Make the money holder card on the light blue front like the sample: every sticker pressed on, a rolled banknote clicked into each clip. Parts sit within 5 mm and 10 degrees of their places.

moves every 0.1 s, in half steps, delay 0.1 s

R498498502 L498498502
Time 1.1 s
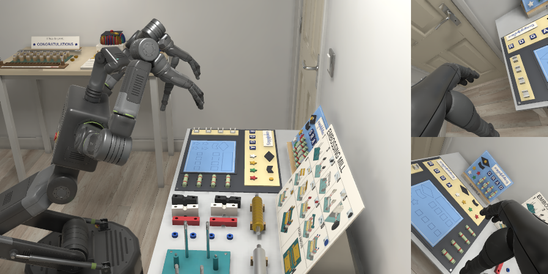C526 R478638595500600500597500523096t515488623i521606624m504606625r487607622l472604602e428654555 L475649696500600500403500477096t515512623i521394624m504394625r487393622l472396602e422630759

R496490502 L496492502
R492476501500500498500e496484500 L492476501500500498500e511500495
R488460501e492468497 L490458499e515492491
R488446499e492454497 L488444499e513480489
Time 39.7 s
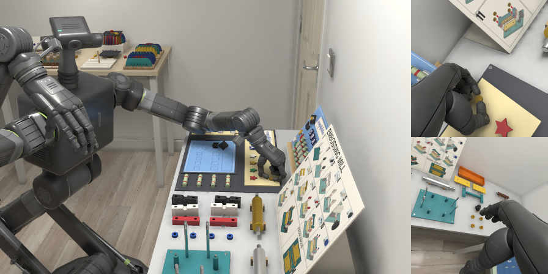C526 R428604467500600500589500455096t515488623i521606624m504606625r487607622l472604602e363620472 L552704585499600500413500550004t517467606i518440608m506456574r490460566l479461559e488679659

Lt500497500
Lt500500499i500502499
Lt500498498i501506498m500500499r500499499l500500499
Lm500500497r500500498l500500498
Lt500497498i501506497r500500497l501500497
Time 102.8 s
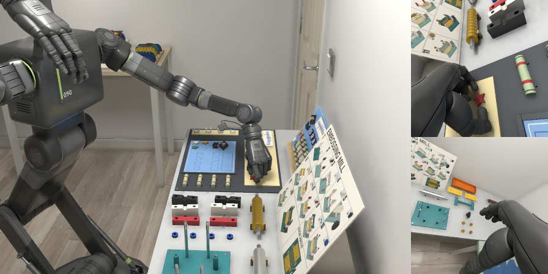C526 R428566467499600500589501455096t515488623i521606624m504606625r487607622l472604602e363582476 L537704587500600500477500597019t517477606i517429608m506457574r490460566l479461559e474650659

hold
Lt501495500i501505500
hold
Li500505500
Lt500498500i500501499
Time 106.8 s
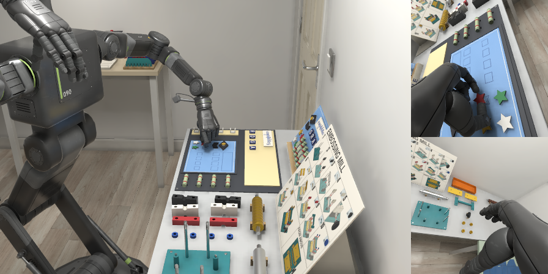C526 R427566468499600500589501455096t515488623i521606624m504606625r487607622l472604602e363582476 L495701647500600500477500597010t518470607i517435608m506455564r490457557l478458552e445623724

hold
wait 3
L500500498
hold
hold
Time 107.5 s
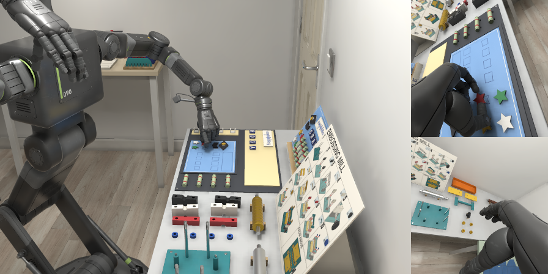C526 R428566468499600500589501455096t515488623i521606624m504606625r487607622l472604602e363582476 L495701646500600500477500597010t518470607i517435608m506455564r490457557l478458552e445623724

hold
L500506500
L500510500500502500500
L500512500
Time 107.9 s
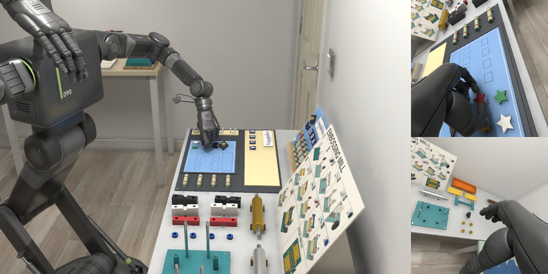C526 R428566468499600500589501455096t515488623i521606624m504606625r487607622l472604602e363582476 L495703646499600500478500597010t518470607i517435608m506455564r490457557l478458552e445624724

L500510500
L500510500
L500506500
L500504500
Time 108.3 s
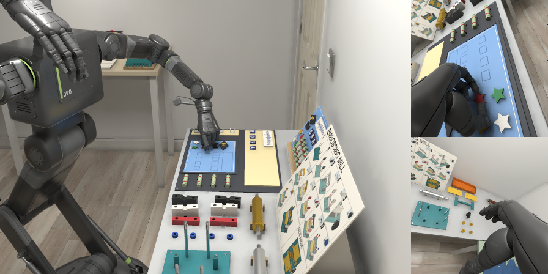C526 R428566468499600500589501455096t515488623i521606624m504606625r487607622l472604602e363582476 L495705646499600500478500598010t518470606i517435608m506455564r490457557l478458552e445626723

Lt500491496i501509496m500500499l500500499
Lt500497499i500503499m500500499l500500499
L500502500t500501500i500499500m500500501l500500501
Lt500502500m500500501l500500501
Lt500503501i500498500
Lt500503501i500497500
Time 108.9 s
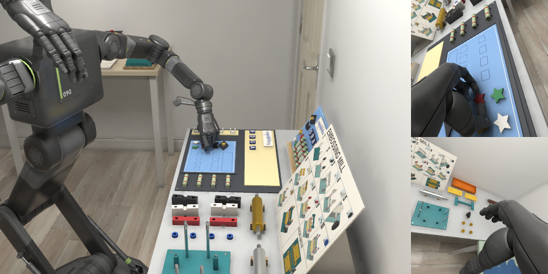C526 R427566468500600500589501455096t515488623i521606624m504606625r487607622l472604602e363582476 L495705646500600500478500598011t517471606i517434608m506455564r490457556l478458552e445626723

Lt500503501
hold
Lt500503500
L500494502
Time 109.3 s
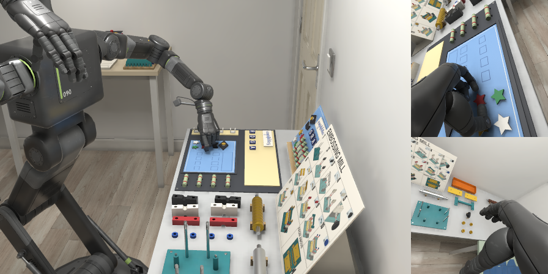C526 R427566467499600500589501455096t515488623i521606624m504606625r487607622l472604602e363582476 L495705646500600500478500598015t517473606i517431608m506455564r490457556l478458552e445626723

L500486500t500503501
L503484490r500500501
L504488480t499500500m500501505r500502504l500500502
L505494472t500499500m500502507r500501503l501502505
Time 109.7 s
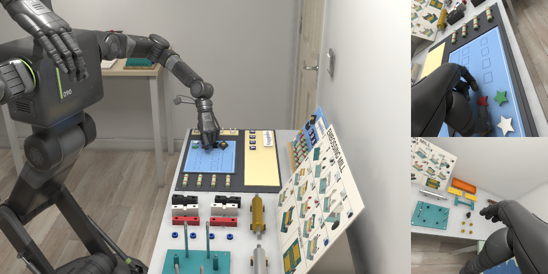C526 R428566468499600500589501455096t515488623i521606624m504606625r487607622l472604602e363582476 L496703645499600500478500598017t517476607i517431608m506455565r490458558l478458552e446626723

L505500472m500501508r500502507l500501503
L504506482500500498500m500500505l500501502
L501510492m500500503r500501505l501501503
L500512498m500500502
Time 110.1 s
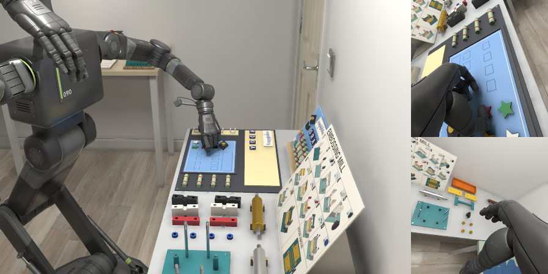C526 R428566467499600500589501455096t515488623i521606624m504606625r487607622l472604602e363582476 L496703641500600500478500598016t517475607i517431608m506456572r490460564l478460556e446630721

L500512500l501501503
L500510502
Ll500500501
Lt500500501
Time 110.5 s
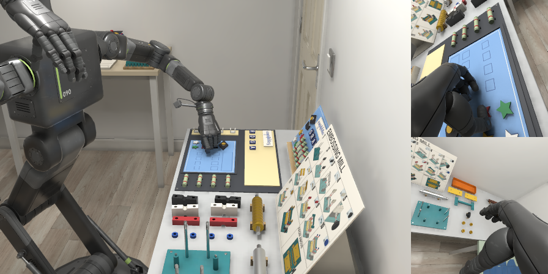C526 R427566468500600500589500455096t515488623i521606624m504606625r487607622l472604602e363582476 L496704641500600500478500598016t517474605i517431608m506456574r490460566l479461559e446631721

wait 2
L500500500
L500494500t500501502
L500488500
L502482500t499502501i499499500
L504478502500494500500t500501500
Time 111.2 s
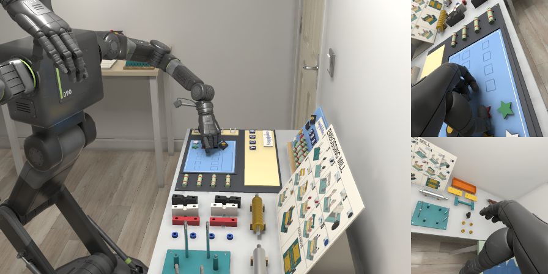C526 R428566468499600500589501455096t515488623i521606624m504606625r487607622l472604602e363582476 L496703641500600500478500598016t517475607i517431608m506456574r490460566l479461559e446630721

L510476503500488500500i500499500
L519474506498476500500t500500499
L527474507498464500500
L537482512498458498500
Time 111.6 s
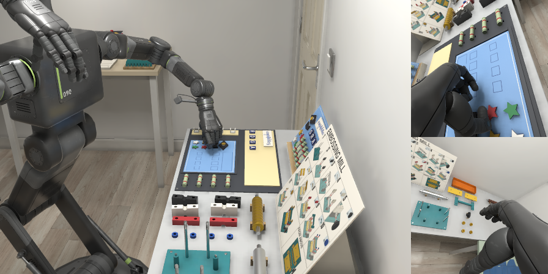C526 R428566468499600500589501455096t515488623i521606624m504606625r487607622l472604602e363582476 L498699642500600500470500595018t517476607i517430608m506456574r490460566l479461559e447627722

L547490515500458498500
L557498516500458498500
L563498516498456500500
L566500519498456500500
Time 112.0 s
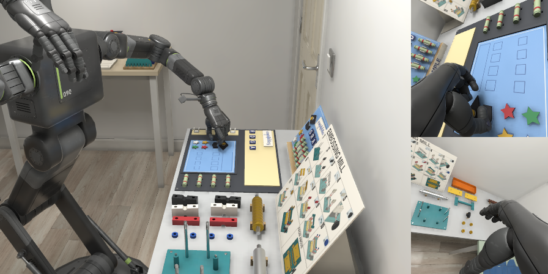C526 R428566468499600500589501455096t515488623i521606624m504606625r487607622l472604602e363582476 L509697645501600500441501581017t517476606i517430608m506456574r490460566l479461559e447628722

L570498521498458498500
L570500521500458498500
L570498519500458498500
L570498519500456498500
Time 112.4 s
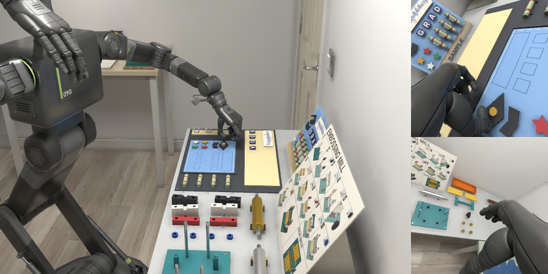C526 R428566468499600500589501455096t515488623i521606624m504606625r487607622l472604602e363582476 L521697648502600499423502564017t517476606i517430608m506456574r490460566l479461559e448633719

L566498519500456498500
L559502516500456498500
L553504513500458498500
L543508512500458498500
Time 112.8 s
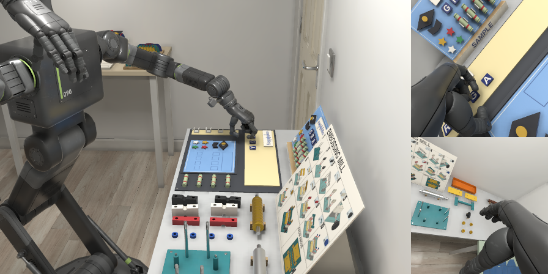C526 R428566468499600500589501455096t515488623i521606624m504606625r487607622l472604602e363582476 L534697652503600499407503538017t517476606i517430608m506456574r490460566l479461559e450641712

L535510512500458498500
L523510506500468498500
L516506504500480498500
L508504503500490498500
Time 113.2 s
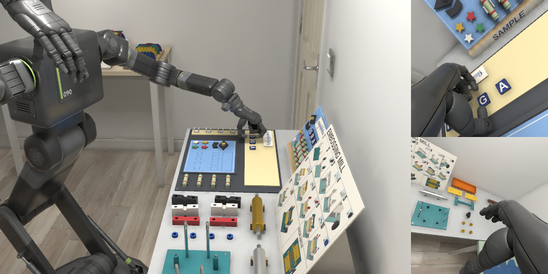C526 R428566467499600500589501455096t515488623i521606624m504606625r487607622l472604602e363582476 L542699654504600500401504511017t517476606i517430608m506456574r490460566l479461559e453649705

hold
hold
hold
L498508500500502500500
L498516500
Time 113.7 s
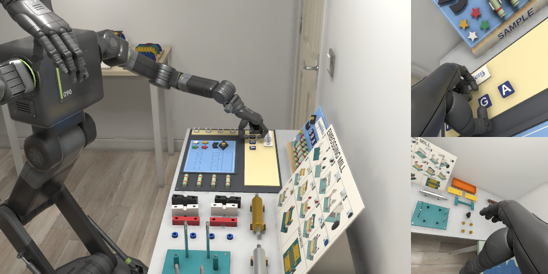C526 R428566468499600500589501455096t515488623i521606624m504606625r487607622l472604602e363582476 L542700654504600500400504508017t517476606i517430608m506456574r490460566l479461559e453649704

L498520500
L500516502
L500512502
hold
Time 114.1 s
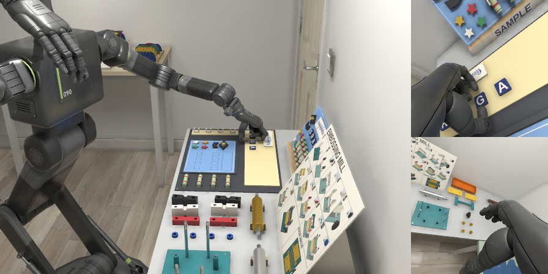C526 R428566467499600500589501455096t515488623i521606624m504606625r487607622l472604602e363582476 L542703654504600500400504508017t517476606i517430608m506456574r490460566l479461559e452651703

L498502500
hold
Lt500495500i500505500
L500498500
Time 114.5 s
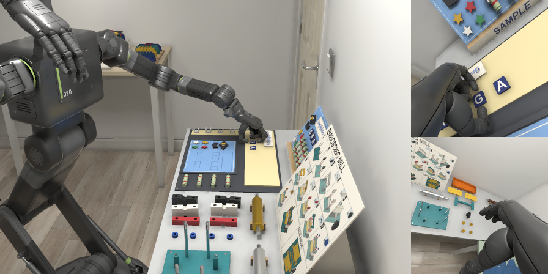C526 R428566467499600500589501455096t515488623i521606624m504606625r487607622l472604602e363582476 L542704654504600500400504508017t517476606i517430608m506456574r490460566l479461559e452651703

Lt501496500i501505500
Li501505500
Lt500504500i501505500
Lt500503500i500501500
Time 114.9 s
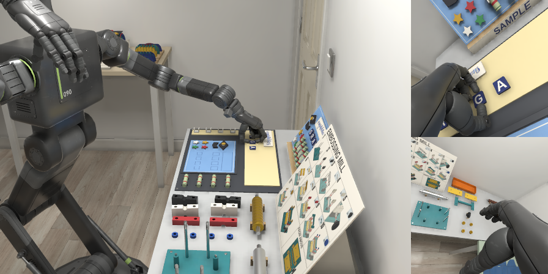C526 R428566468499600500589501455096t515488623i521606624m504606625r487607622l472604602e363582476 L542704654504600500400504508010t517472606i518436608m506456574r490460566l479461559e452651703

Lt500498499i500503498m500500499
Lm500500498r500500498l500500498
Lt500496499i500504498m500500497r500500497
Lt500496499i501505498m500500497l500500498
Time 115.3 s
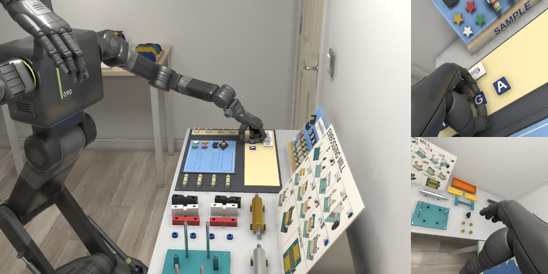C526 R428566467499600500589501455096t515488623i521606624m504606625r487607622l472604602e363582476 L542704654504600500400504508010t517472606i518437608m507456573r490460565l479461558e452651703

Li501506498m500500497r500499498l500499498
Lt500495498i501507498m500500497r500499498
Li501507497r500499498l501499498
Lt500494497i501508496m500500498r500499498l500499498
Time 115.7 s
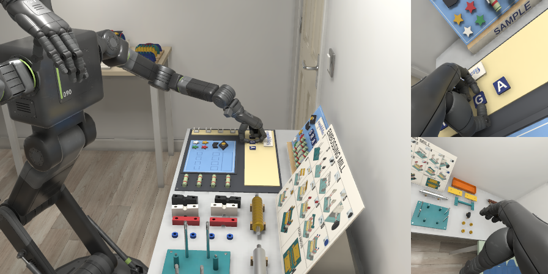C526 R428566467499600500589501455096t515488623i521606624m504606625r487607622l472604602e363582476 L542704654504600500400504508010t517471607i518437608m507456568r490459561l479460555e452651703

hold
Lt501493497i502509496m500499498r499499498l500500498
L500498500
L500494500t501492496i502511495m500499498r500499498l500500498
L500488500
L498480500t500489495i502512494m500500498r500500498l500499499
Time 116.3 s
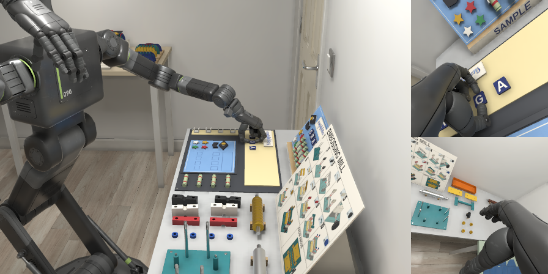C526 R428566468499600500589501455096t515488623i521606624m504606625r487607622l472604602e363582476 L542703654504600500400504508010t518471607i518437608m507455565r490457558l478459552e452651703

L490476495
L477474488
L458474478500500502500i502513494m500500498r500499498l500499499e492488517
L441474470
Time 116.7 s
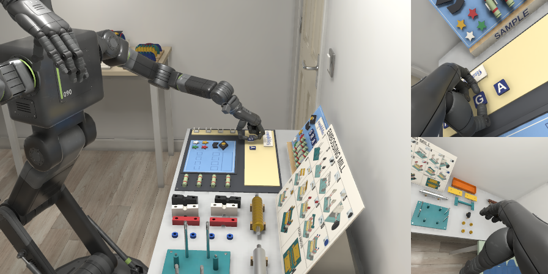C526 R428566467499600500589501455096t515488623i521606624m504606625r487607622l472604602e363582476 L538699652504600500400504508010t517471607i518437608m507455564r490458557l478458552e451649706

L426482460
L414492453500500504500
L409502448
L409508448502500504500
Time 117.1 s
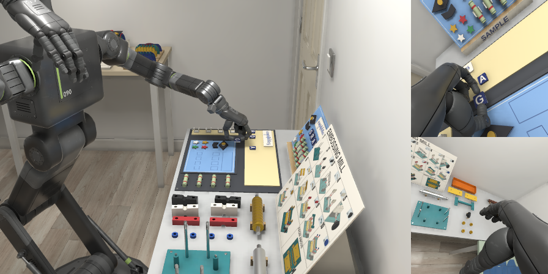C526 R428566468499600500589501455096t515488623i521606624m504606625r487607622l472604602e363582476 L525696645503600500400503508010t517471607i518437609m507455563r490457556l478458551e448649708

L416516453502500504500
L428520460500500504500
L449518473
L468514481
